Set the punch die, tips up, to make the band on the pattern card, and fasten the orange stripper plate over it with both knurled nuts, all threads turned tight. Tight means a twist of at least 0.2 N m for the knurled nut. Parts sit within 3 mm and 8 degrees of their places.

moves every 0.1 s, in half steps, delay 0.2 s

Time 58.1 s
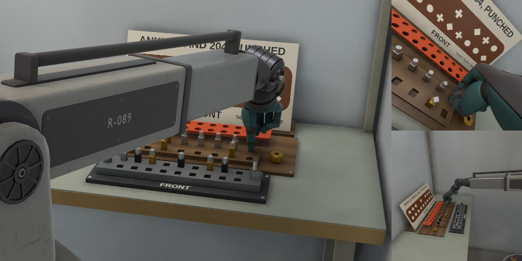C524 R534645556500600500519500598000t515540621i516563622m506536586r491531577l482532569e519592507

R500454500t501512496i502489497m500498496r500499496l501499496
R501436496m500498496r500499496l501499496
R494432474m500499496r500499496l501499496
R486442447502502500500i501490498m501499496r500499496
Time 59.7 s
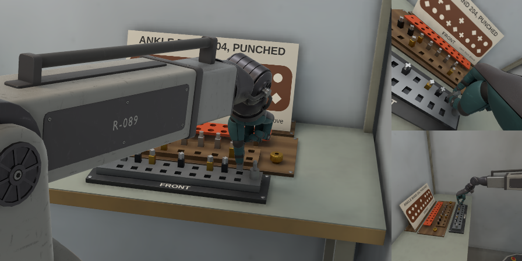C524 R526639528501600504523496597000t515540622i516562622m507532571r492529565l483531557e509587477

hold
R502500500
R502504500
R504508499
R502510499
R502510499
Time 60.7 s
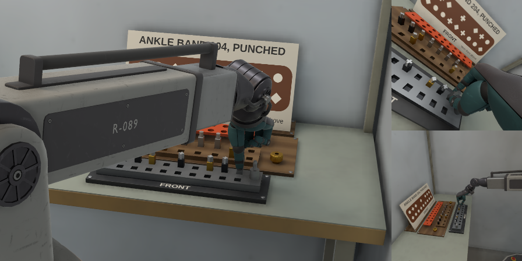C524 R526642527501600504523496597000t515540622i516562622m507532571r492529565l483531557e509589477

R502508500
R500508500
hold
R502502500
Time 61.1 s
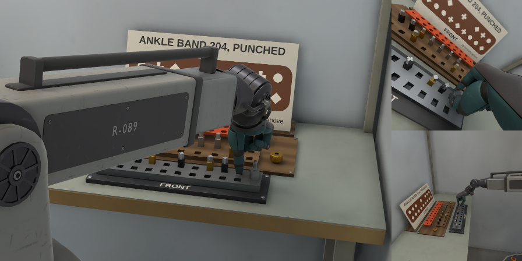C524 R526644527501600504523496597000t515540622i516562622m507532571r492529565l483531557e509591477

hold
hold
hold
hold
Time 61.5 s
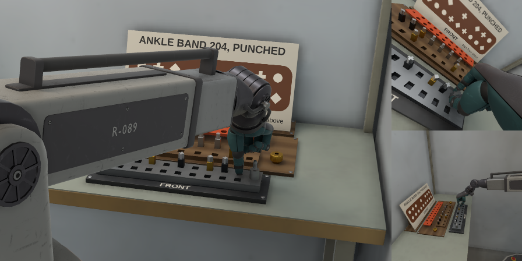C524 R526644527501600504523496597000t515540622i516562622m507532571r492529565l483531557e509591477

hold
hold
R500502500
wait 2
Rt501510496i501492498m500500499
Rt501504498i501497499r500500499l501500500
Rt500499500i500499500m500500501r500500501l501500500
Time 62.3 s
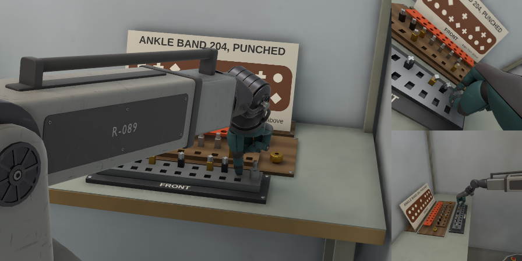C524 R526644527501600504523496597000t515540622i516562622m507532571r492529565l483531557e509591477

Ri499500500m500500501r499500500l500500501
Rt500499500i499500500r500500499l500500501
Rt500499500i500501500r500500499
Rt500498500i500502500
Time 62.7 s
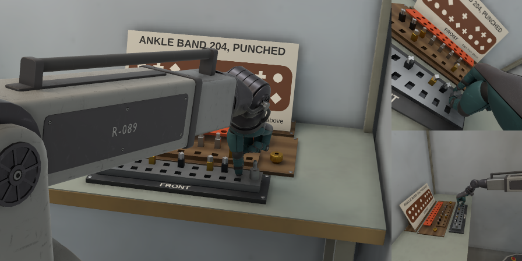C524 R525645527501600504523496597000t515538622i515564622m507532572r492529565l483531557e509591477

Rt500493500i499506501m500500503r500500502l500500502
Rt500490500m500501507r500501505l500500505
Ri500503500m500501506r500501505l500501510
Rt500494500i500499500l500500506
Rm500501506r500501503
R502500500t500499500m500501506r500501503l500500502
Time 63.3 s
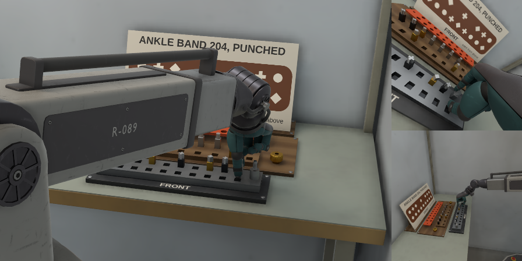C524 R525645527501600504523496597007t515530622i515569623m507533577r492529570l483531562e509591477

R502496500l500501503
R502492500t500501500m500501503r499501503
R502476500m499502503r499501503l500501502
R500456500l500501502
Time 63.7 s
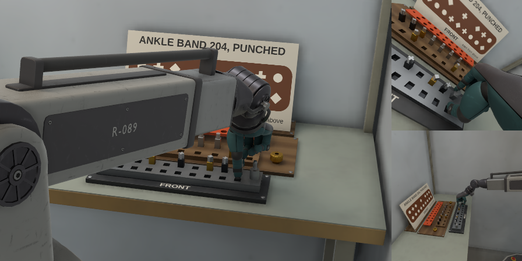C524 R526644527501600504523496597009t515527622i515568623m507534584r492530574l482531566e509591477

R485444513r500500502l500501502
R466442529l500501502
R448460545498498500500
R433486555498498501500l500500502
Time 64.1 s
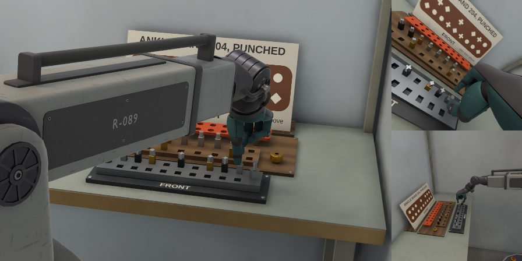C524 R524636528501600504523496597009t515528622i515568623m506536586r491531577l482532568e508584477

R425498560498498501500l500500501
R425500560498496501500l500500501
R425500560
R425502560500498502500
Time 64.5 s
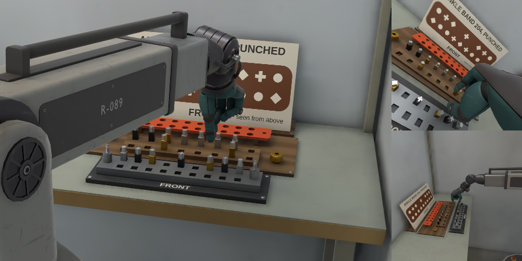C524 R510631539501600502522498598009t515528622i515568623m506536586r491531579l482532570e497579488

R430512557500498500500
R436524550500498500500
R459536533
R485542513
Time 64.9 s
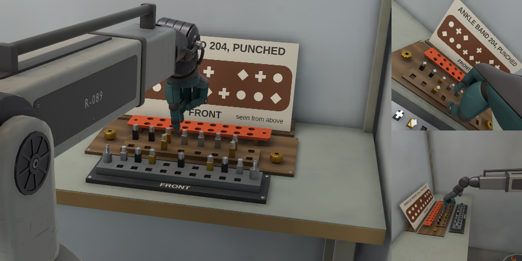C524 R493632552501600501520499598009t515528622i515568623m506536586r491531579l482532570e484580500

R500540502
R502530500
R502528499
R502526499
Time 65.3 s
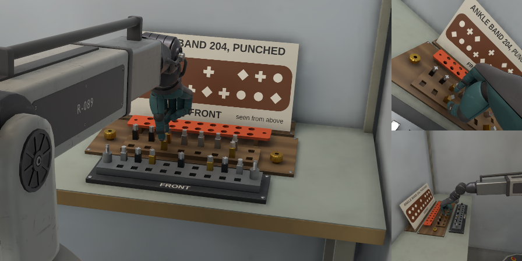C524 R488640557500600501519499598009t515528622i515568623m506536586r491531579l482532570e479587504

R502516499
hold
hold
hold
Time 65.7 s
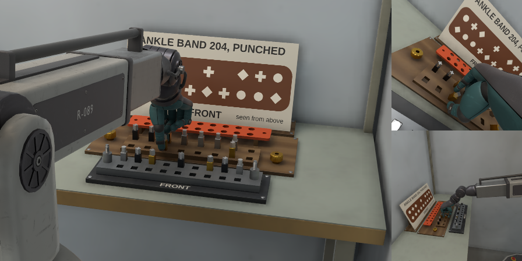C524 R488645556500600501519499598009t515528622i515568623m506536586r491531579l482532570e479591504

hold
Rt500502500i500496499
Rt500504500i501494499
Rt500504500i500496499
Rt500504500i500501500
Rt500504500
Rt500504500i500503501
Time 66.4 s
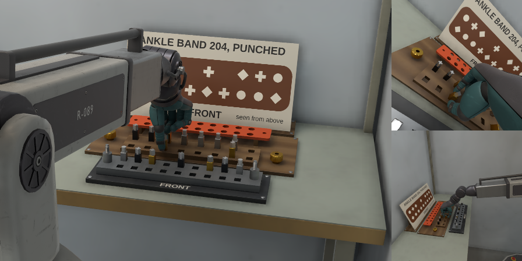C524 R488645556500600501519499598003t515531622i516563622m506536587r491531579l482532570e479592504

Rt500504500i499507501
Rt500504500
Rt500504500
Rt500504500
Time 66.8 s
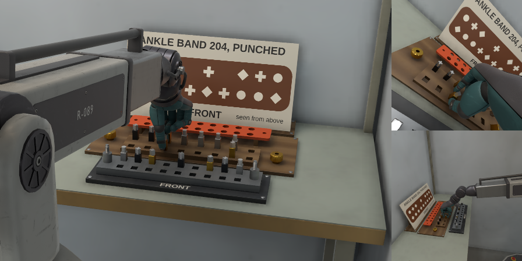C524 R488645556500600501519499598001t515536622i515567623m506536587r491531579l482532570e479592504

Rt500503500
Rt499504500
hold
Rt500504500
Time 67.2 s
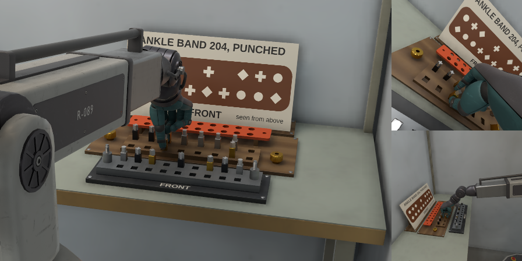C524 R488645556500600501519499598000t515539622i515570623m506536587r491531579l482532570e479592504

Rt500504498i501492499m500499499r500500498l501500500
Ri501491499m501498496r500499496l501499497
Rt500504497l501499496
Rt501508497i501493499m501498496r500499496
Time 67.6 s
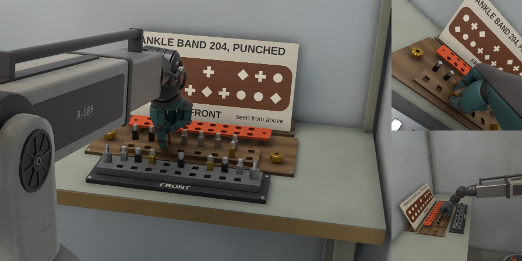C524 R488645556500600501519499598000t515540623i515569623m506537587r491531578l482532570e479592504

Rt501513495i501490498m500498496r500499496l501499496
Rm500498496r500499496l501500496
R504494501t501514495i502490498m500498496r500499496l501500496
R504482501m500498496r500499496l501500496
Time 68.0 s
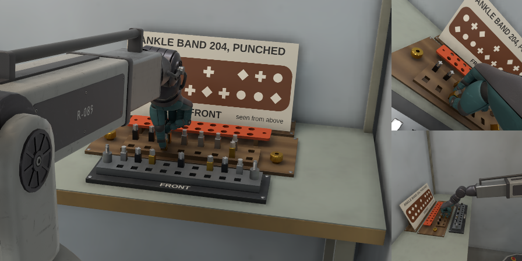C524 R488645556500600501519499598000t516540622i516564622m506536585r491530574l483531565e479592504

R502466500m500498496r500499496l501500496
R502442500i501490498m500498496r500499496l501500497
R494430490m501498496r500500496l500500498
R475436467500502500500
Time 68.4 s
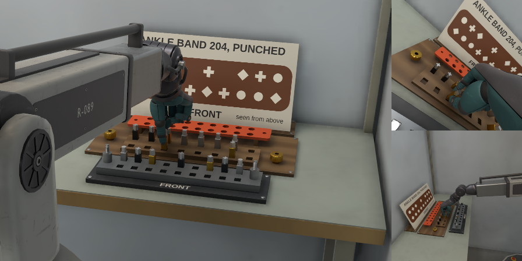C524 R488641556500600501519499598000t516541622i516563622m506535583r492529569l483531560e479588504

R456454444502502500500m500499496r500500497l500500499
R441476430504504501500
R437496423502504500500t501514494m500499496r500500497
R437510423500502500500m501499496
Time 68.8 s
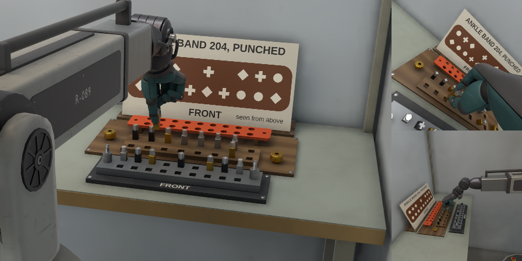C524 R482628550500600502520498598000t516541622i516563622m506535582r492528566l483531557e474578497

R446522433500502500500
R469540459t501513495m500499496
R489550485
R500544498m500499496
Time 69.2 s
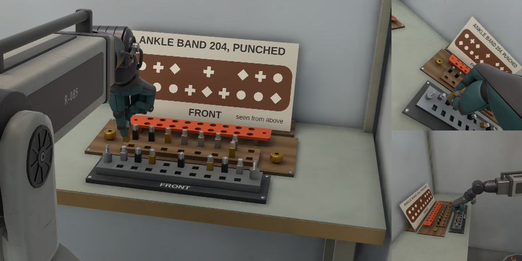C524 R469630534501600504523496597000t516541622i516563622m507534578r492528565l483531556e462579479

R504528501t501513494m500499496
R504512501
R502504499m500499496
hold
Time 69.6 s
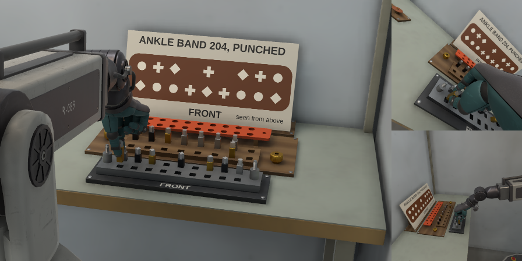C524 R467639532501600503523497597000t516541622i516563622m507533574r492528565l483531556e460586478

hold
R502500500502500500500
R500504498
R499508496504500499500
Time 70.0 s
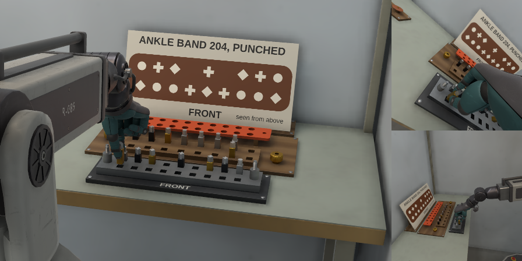C524 R467640532501600503523497597000t516541622i516563622m507533571r492528565l483531556e460586478

R501510496
R502508499
R504508501
R502510500
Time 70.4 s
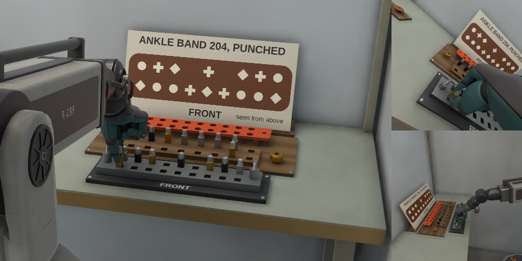C524 R467641531501600506523494597000t515541622i516563622m507533571r492528565l483531556e460588476

R502510499
R502508499
R504508501
R504508501
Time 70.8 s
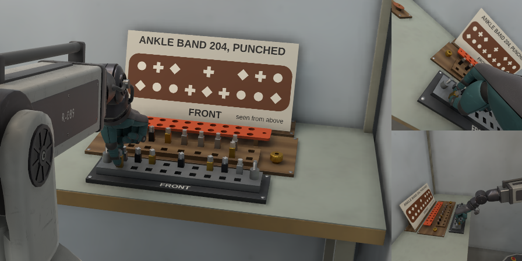C524 R467643531501600506523494597000t515541622i516563622m507533571r492528565l483531556e460590476

hold
hold
Rt502510496i501493498
Rt500504499i500497500r500500499
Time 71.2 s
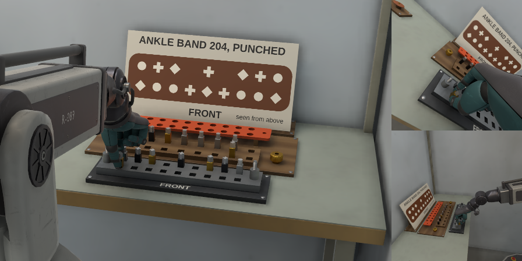C524 R467645531501600506523494597000t515541622i516563622m507533571r492528565l483531556e460591476

Rt500499500i500501500r500500499
Rr499500500
Rt500499500i500501500r499500500
Ri500501500r500500499
Rt500498499i500503500r500500499
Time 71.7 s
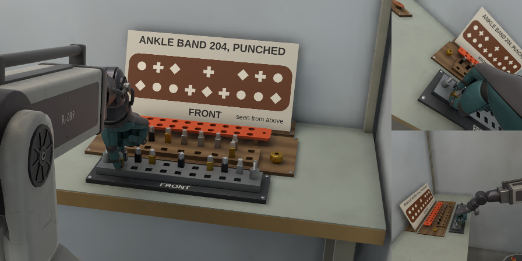C524 R467645531501600506523494597000t515539622i516565623m507533570r491528565l483531556e460591476

R502500500t500491499i499506500m500500503r500500503l500500502
Rt500489500m500502506r500501506l500500508
Ri500503500m500502508l500500506
Ri500501500m500501505l500501508
R502496500m500500507r500502506l499501505
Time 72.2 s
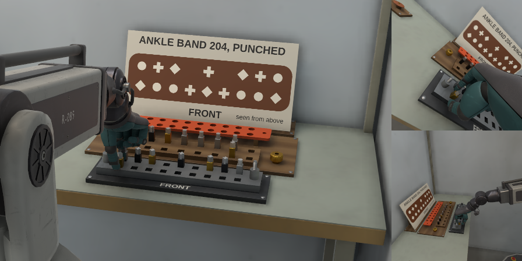C524 R467645531501600506523494597006t515530622i515569623m507534575r492529570l483531561e460591476

R502490500m500501506l499501505
R502470500m500502507
R505448503m500501503r499501502l500501504
R524440520i500499500m499501503
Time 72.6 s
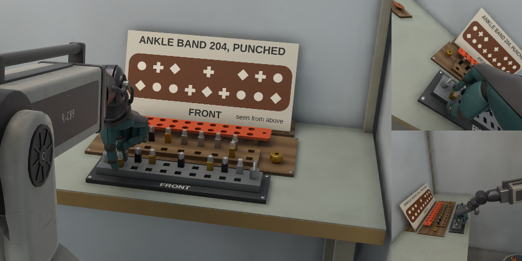C524 R467643531501600506523494597009t515528622i515569623m507535583r492531576l482532567e460590476

R545448542498498501500
R563468563i500498500m500501501
R574490574496498501500
R579498579496496501500
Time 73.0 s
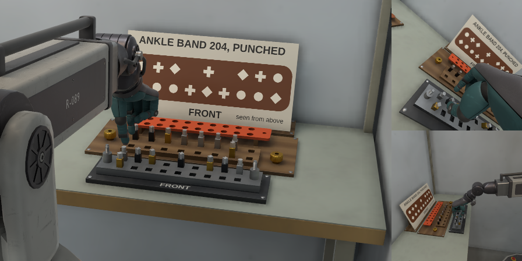C524 R473631537501600505522495597010t515528622i515569623m506536587r491532578l482532570e464581481

R579500579496496501500
R576504575
R573512572
R552532550500500500500
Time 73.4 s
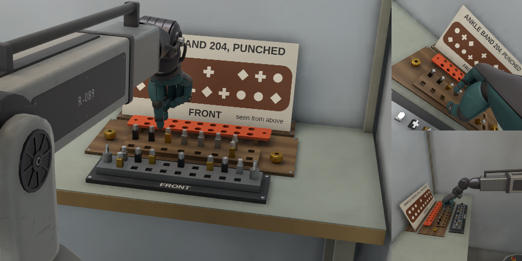C524 R489631554500600501520499598009t515528622i515567623m506536587r491532578l481532570e479579499

R527550523
R511550507
R502538500
R500530498
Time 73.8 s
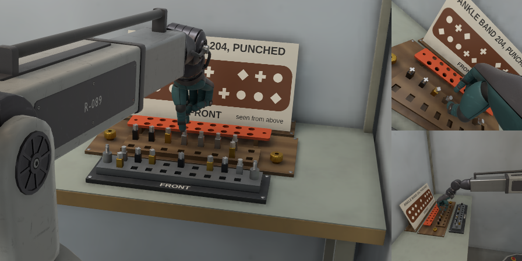C524 R498638564499600500519500598009t515528622i515567623m506536587r491532578l481532570e489585511

R500526498
R502518499
hold
hold
